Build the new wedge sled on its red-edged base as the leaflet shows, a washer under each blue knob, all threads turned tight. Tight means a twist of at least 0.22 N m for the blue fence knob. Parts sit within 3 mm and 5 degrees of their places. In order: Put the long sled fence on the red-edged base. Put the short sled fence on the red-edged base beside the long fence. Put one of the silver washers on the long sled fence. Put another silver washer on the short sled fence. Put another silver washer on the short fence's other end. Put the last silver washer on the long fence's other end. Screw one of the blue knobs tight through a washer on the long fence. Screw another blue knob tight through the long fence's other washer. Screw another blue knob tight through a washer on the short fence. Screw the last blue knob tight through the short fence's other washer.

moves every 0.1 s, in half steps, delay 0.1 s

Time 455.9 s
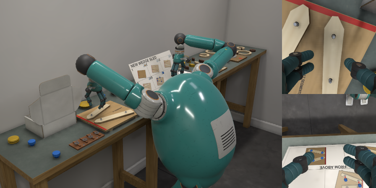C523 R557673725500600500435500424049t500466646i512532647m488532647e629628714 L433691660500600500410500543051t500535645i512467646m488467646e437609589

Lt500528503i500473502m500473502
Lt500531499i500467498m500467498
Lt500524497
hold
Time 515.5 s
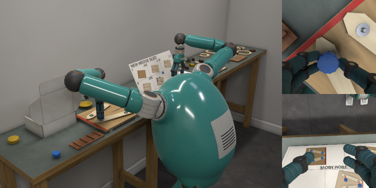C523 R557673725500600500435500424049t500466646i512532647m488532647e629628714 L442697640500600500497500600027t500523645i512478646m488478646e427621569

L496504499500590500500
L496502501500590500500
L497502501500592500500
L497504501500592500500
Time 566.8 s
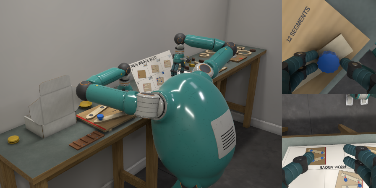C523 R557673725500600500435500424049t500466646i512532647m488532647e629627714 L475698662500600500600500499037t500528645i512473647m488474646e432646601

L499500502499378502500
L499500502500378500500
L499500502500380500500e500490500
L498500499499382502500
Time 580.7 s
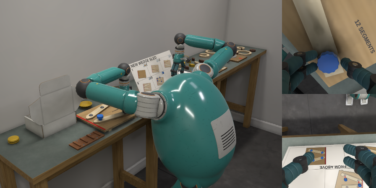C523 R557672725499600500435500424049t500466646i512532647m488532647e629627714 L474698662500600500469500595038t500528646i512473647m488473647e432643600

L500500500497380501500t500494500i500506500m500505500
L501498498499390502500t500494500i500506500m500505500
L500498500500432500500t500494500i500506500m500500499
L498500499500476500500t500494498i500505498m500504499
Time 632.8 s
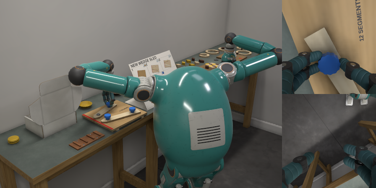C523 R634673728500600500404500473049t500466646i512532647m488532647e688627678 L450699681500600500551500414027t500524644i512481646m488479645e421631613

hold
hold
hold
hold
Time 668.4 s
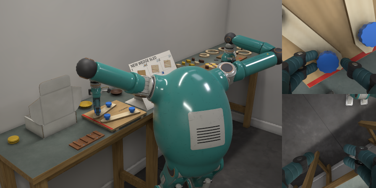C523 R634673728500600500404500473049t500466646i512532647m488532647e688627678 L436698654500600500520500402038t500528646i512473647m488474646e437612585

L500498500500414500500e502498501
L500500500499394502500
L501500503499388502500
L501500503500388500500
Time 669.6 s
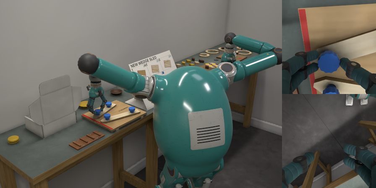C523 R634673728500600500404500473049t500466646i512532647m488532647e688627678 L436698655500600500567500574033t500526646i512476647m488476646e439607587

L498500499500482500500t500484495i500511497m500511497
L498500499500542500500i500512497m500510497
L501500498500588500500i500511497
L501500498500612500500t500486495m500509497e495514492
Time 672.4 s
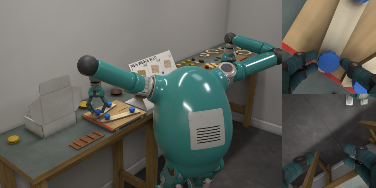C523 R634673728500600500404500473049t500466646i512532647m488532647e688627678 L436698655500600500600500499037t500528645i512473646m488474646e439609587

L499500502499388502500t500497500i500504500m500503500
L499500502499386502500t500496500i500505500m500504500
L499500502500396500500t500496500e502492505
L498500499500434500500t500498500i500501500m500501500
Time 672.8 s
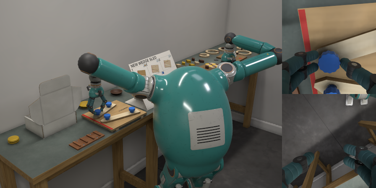C523 R634673728500600500404500473049t500466646i512532647m488532647e688627678 L436698655500600500568500573033t500526645i512476646m488476646e440607588

L500500500500482500500t500491497i500506498m500506498
L501500498500542500500t500483494i500511496m500511496
L501502498500588500500i500511496m500511497
L501500498500610500500t500483494i500512496m500511497
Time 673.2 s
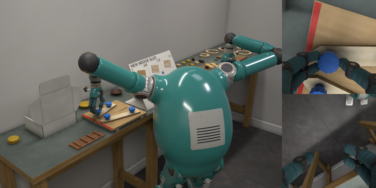C523 R634673728500600500404500473049t500466646i512532647m488532647e688627678 L436698655500600500556500583028t500524645i512478646m488478645e440607588

L501500498500614500500t500484495i500511497e495514492
L499502497501612498500t500485495
L499500497501612498500i500510497m500510497
L499500497500614500500t500486496m500509498
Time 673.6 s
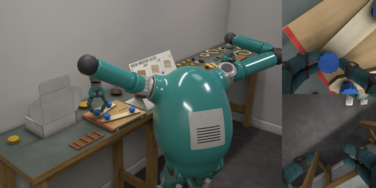C523 R634673728500600500404500473049t500466646i512532647m488532647e688627678 L436698655500600500599500516027t500523645i512479646m488479645e439609587

L499502497500612500500i500509498e496512492
L499502497500612500500t500487496
L499500497500614500500m500508498
L499502497501614498500t500489496i500509498
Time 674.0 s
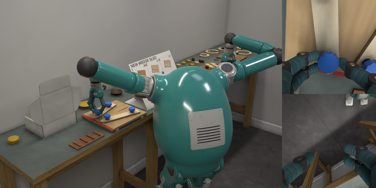C523 R634673728500600500404500473049t500466646i512532647m488532647e688627679 L436698655500600500578500437028t500523645i512478646m488478646e438611586

L498502499501606498500t500492497i500507498m500506498e496512494
L498502499500566500500t500497499i500502499m500502499
Lt500501500i500499500m500499500
Lt500502500i500498500m500498500
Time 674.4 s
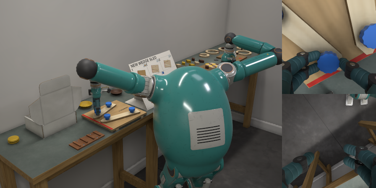C523 R634673728500600500404500473049t500466646i512532647m488532647e688627678 L436698655500600500519500402029t500524645i512478646m488478646e438613585

Lt500503500i500497500m500497500
Li500498500
hold
L500498500500492500500i500499500
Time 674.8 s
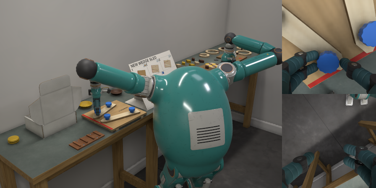C523 R634673728500600500404500473049t500466646i512532647m488532647e688627678 L435699654500600500518500402035t500527645i512475646m488475646e438613585

L500496500500454500500t500501500
L501496498500412500500i500499500m500499500
L501498498500392500500
L502498501500388500500m500499501e501494503
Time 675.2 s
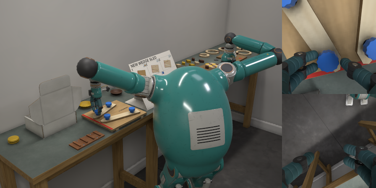C523 R634673728500600500404500473049t500466646i512532647m488532647e688627678 L435698654500600500558500419036t500528645i512474646m488474646e438612585

L501500503500390500500
L499500502500388500500
L500500500498388499500
L501500503498388499500
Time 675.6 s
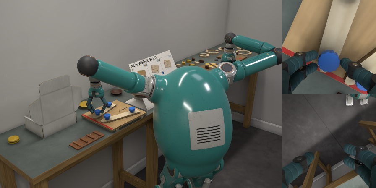C523 R634673728500600500404500473049t500466646i512532647m488532647e688627678 L436698654500600500599500488037t500528645i512474646m488473647e439610586

L499500502499388502500e502494505
L499500502499388502500t500497501i500503501m500504500
L500500500500386500500t500496501i500504501m500505500
L498500499500394500500t500496500i500505500m500505500
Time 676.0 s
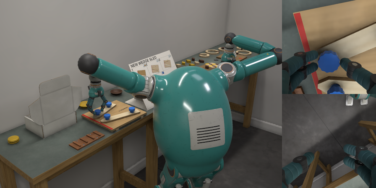C523 R634673728500600500404500473049t500466646i512532647m488532647e688627678 L436698655500600500575500566035t500526646i512475647m488475647e439608587

L498500499500434500500t500499500i500506500m500505500
Li500503500m500505500
Lt500494498i500504499m500503499
L499500502t500483495i500510497m500509497
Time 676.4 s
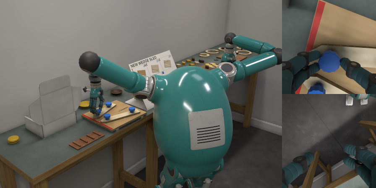C523 R634673728500600500404500473049t500466646i512532647m488532647e688627678 L436698655500600500544500590031t500527646i512478647m488479647e440606588

Lt500475490i500517494m500516494
Lt500473489i500519493m500518493
L498500499500506500500i500520492m500519493
L498504499500536500500
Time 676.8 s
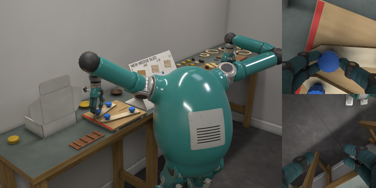C523 R634673728500600500404500473049t500466646i512532647m488532647e688627678 L436698655500600500544500590028t500524645i512479647m488479646e440606588

L498510499500570500500
L498512499500586500500
L498514499500590500500
L498514499500590500500
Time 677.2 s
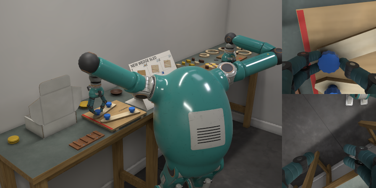C523 R634673728500600500404500473049t500466646i512532647m488532647e688627678 L436698655500600500582500558027t500524645i512479646m488480646e440607588

L498512499501590498500
L497512501499590497500
L497512501500590500500
L499512502500592500500
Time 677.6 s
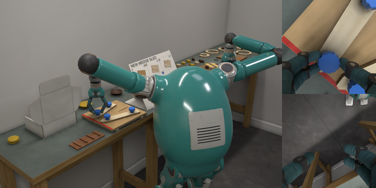C523 R634673728500600500404500473049t500466646i512532647m488532647e688627678 L436698655500600500600500496027t500524645i512479646m488480646e439608588

L500512500501592498500
L499514502501590498500
L499514502500590500500
L500512500500590500500
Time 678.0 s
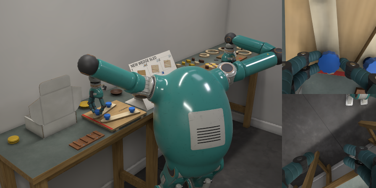C523 R634673728500600500404500473049t500466646i512532647m488532647e688627678 L435699655500600501576501435027t500524645i512479646m488480646e439609587

L500512500499590497500
L500512500499584497500
L500512500500554500500
L502512501500520500500
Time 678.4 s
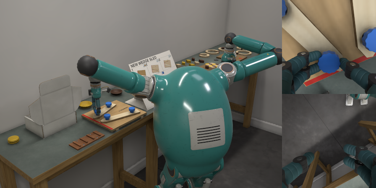C523 R634673728500600500404500473049t500466646i512532647m488532647e688627678 L435699655500600500525500403027t500524645i512479646m488480646e438610587

hold
hold
L501502498t500486496i500510497m500509497
L499494496499500497500t500499500i500501500m500501500
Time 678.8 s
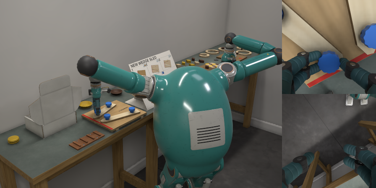C523 R634673728500600500404500473049t500466646i512532647m488532647e688627678 L435698655500600500522500402027t500524645i512479646m488480646e438610587

Lt500502500i500499500m500499500
L501496496t500503500i500498500m500498500
Lt500503499i500498499m500498499
L501498498500492500500
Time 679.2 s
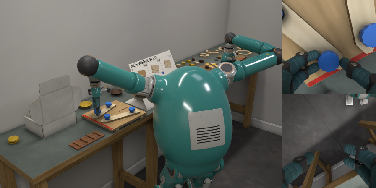C523 R634672728500600500404500473049t500466646i512532647m488532647e688627678 L435698654501600500522500402033t500527646i512476647m488477647e439610586

L500500500500454500500t500500499
L500500500500414500500t500499500e503496503
L502500501500394500500
L501500503500388500500t500500501i500498501m500498501
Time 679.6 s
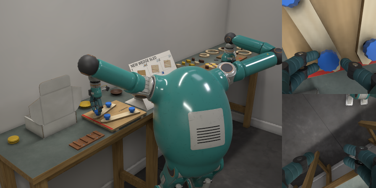C523 R634673728500600500404500473049t500466646i512532647m488532647e688627678 L435698654501600500561500421035t500527645i512475646m488476646e439609586

L500500500498388499500m500497501
L500502500500388500500e504492506
L499502502500388500500
L501500503500386500500
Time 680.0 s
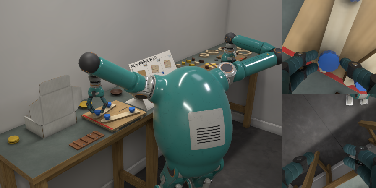C523 R634673728500600500404500473049t500466646i512532647m488532647e688627678 L436698654501600501600499491037t500528646i512474647m488474646e441606587

L499500502499386502500
L500500500500388500500t500496500i500505500m500504500
L500500500500388500500t500495500m500505500e505490508
L497500501500396500500t500495500i500506500
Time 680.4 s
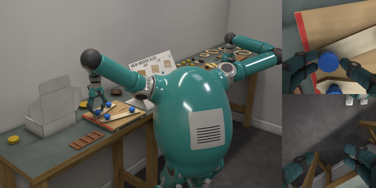C523 R634673728500600500404500473049t500466646i512532647m488532647e688627678 L436698655500600501573499569034t500526646i512475647m488475647e442603589

L500500500498434499500t500500499i500506500m500501500
L500500500t500494498i500504499m500504499
Lt500484495i500510497m500511497
Lt500481493i500512495m500514495
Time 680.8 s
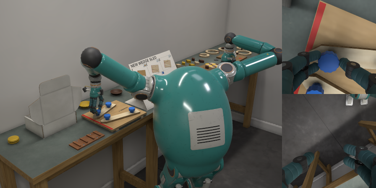C523 R634673728500600500404500473049t500466646i512532647m488532647e688627678 L435698655500600501541500591029t500524645i512479647m488477647e443602590

Lm500513496
Lt500482493i500514495m500514495
L500500500500506500500t500481493m500515495
L500504500502536501500i500515495
L502510501502570501500t500480493
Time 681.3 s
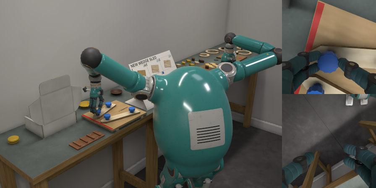C523 R634673728500600500404500473049t500466646i512532647m488532647e688627678 L435698655500600501545500589027t500523645i512479646m488478646e442602590

L502514501500578500500t500479492i500516494m500516495
L500514500498568499500t500477490i500518493m500518494
L501512498501560498500t500476490i500519493m500519494
L501512498501556498500
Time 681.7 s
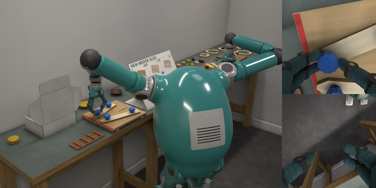C523 R634673728500600500404500473049t500466646i512532647m488532647e688627678 L436698655500600501584500554026t500522645i512479646m488478646e441603590

L500512500500556500500
L500512500498556499500
L500512500499556497500
L501512498501556498500
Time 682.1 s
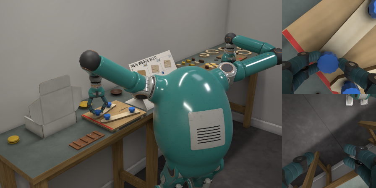C523 R634673728500600500404500473049t500466646i512532647m488532647e688627678 L436698655500600501599500516026t500522645i512479646m488478646e441605589

L501512498501556498500
L500512500500556500500
L500514500500556500500
L500512500501556498500
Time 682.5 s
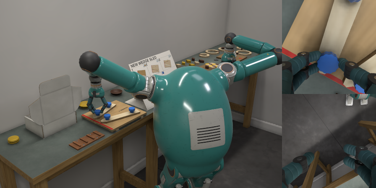C523 R634673728500600500404500473049t500466646i512532647m488532647e688627678 L436698655500600501597500476026t500522645i512479646m488478646e441606588

L500512500499556497500
L500512500498556499500
L501514498500556500500
L501512498501556498500
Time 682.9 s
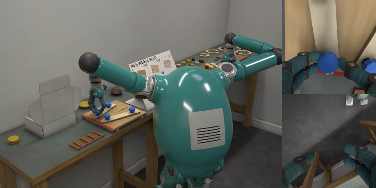C523 R634673728500600500404500473049t500466646i512532647m488532647e688627678 L436698654500600500579500439026t500522645i512479646m488478646e440607588

L500512500499556497500
L500514500499556497500
L501514498500556500500
L501512498500556500500
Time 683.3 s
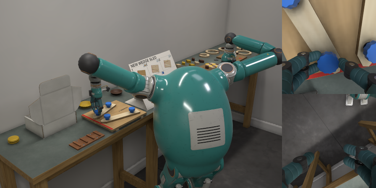C523 R634673728500600500404500473049t500466646i512532647m488532647e688627678 L436698654501600500548500412026t500522645i512479646m488478646e440607587

L500512500499544497500
L500512500499524497500
hold
hold
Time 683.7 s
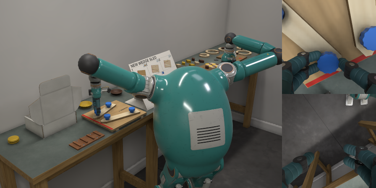C523 R634673728500600500404500473049t500466646i512532647m488532647e688627678 L436698654501600500525500403026t500522645i512479646m488478646e440608587

L499504497498500499500t500482493i500514496m500514496
L497498497t500494498i500505499m500505499
L497498497t500501500i500499500m500499500
L499498497500498500500t500502500i500498500m500498500
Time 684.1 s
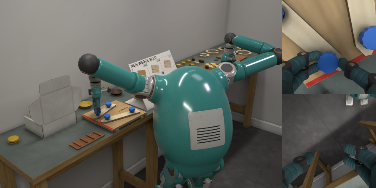C523 R634673728500600500404500473049t500466646i512532647m488532647e688627678 L436698654501600500525500403028t500523645i512478647m488477646e440608587

Lt500503500i500497500m500497500
L499500497499492502500
L498500499497456501500i500499499
L500500500498418499500
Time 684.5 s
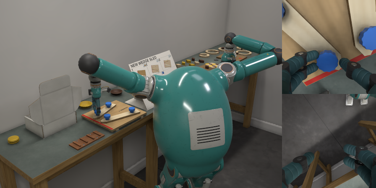C523 R634672728500600500404500473049t500466646i512532647m488532647e688627678 L436698654500600500532500405035t500526645i512475647m488474646e440607586

L500500500500400500500i500501499
L500500500500394500500e505492504
L502502501500394500500
L502502501500392500500i500501500
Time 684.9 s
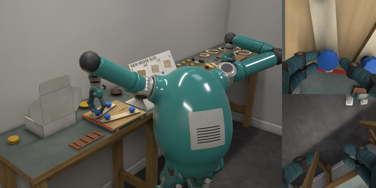C523 R634673728500600500404500473049t500466646i512532647m488532647e688627678 L436698654501600500588499452035t500526645i512475646m488474646e441605588

L502500501500392500500
L499500502499392502500
L499500502499392502500e505488508
L500500500500392500500t500497500i500503500m500504500
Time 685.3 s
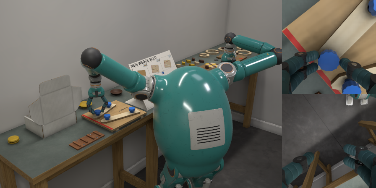C523 R634673728500600500404500473049t500466646i512532647m488532647e688627678 L436698654500600500595500530035t500527645i512475646m488474646e443602590

L499500502500392500500t500496500
L497500501500400500500t500501500i500504500m500504500
L497500501500438500500i500499500m500504500
L501500498500478500500t500499500m500499500
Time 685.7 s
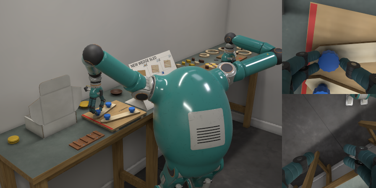C523 R634673728500600500404500473049t500466646i512532647m488532647e688627678 L436698654500600501550499587032t500527645i512477646m488477646e445599592

L500500500t500488497i500505499m500505498
Lt500480494i500513497m500513496
Lt500484495i500511497m500511497
Lt500484495i500511497m500511497
L498502499500504500500t500483494i500512496m500512496
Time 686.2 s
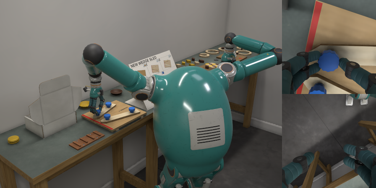C523 R634673728500600500404500473049t500466646i512532647m488532647e688627678 L436698654500600501547499588029t500524645i512478646m488479646e445598592

L498506499500522500500t500481493i500513496m500514496
L498510499500542500500t500478492i500515495m500515495
L498512499500552500500t500476490i500517494m500517494
L498514499498554499500
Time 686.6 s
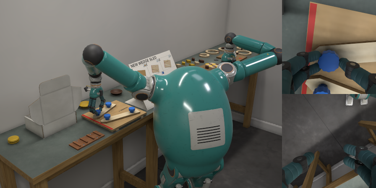C523 R634673728500600500404500473049t500466646i512532647m488532647e688627678 L436698654500600501560499580028t500524645i512478646m488479646e444599592

L498512499499554497500
L499512497501554498500
L499512497500542500500
L501512498500528500500
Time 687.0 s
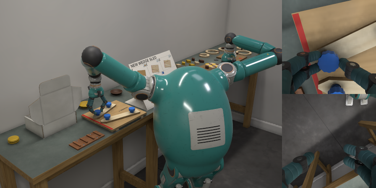C523 R634673728500600500404500473049t500466646i512532647m488532647e688627678 L436698654500600501585499552027t500523645i512479646m488480645e443601591

L500512500500522500500
L497502501500494500500
L497500501
hold
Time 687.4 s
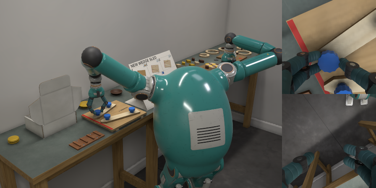C523 R634673728500600500404500473049t500466646i512532647m488532647e688627679 L436698654500600501590500544027t500523645i512479646m488480645e443601591

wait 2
Lt500486495i500510497m500510497
L497502501498502499500t500498500i500502500m500502500
Lt500501500i500499500m500499500
Lt500502500i500497500m500497500
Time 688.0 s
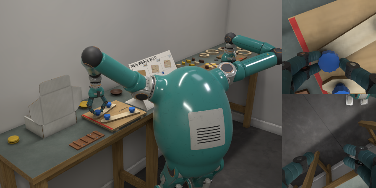C523 R634673728500600500404500473049t500466646i512532647m488532647e688627678 L436698654500600500589500546028t500525645i512479646m488480645e443601591

Lt500502500i500496500m500496500
Lt500502500i500496500
Lt500502500
hold
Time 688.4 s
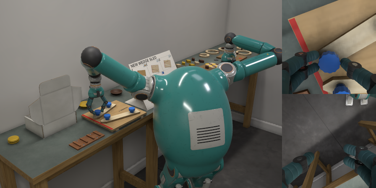C523 R634673728500600500404500473049t500466646i512532647m488532647e688627678 L435698655500600500589500546035t500528645i512475646m488476646e443601591

L501494498i500499500m500497500
L500482500i500498500
L502462505t500501500m500497500
L504440512i500498501m500498501
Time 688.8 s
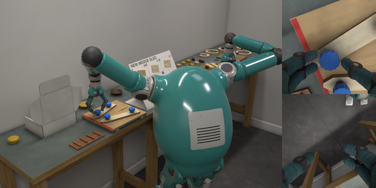C523 R634673728500600500404500473049t500466646i512532647m488532647e688627678 L435696655500600500589500545039t500529645i512473646m488473646e444601590

L507424532
L515418559
L521420571
L521426571
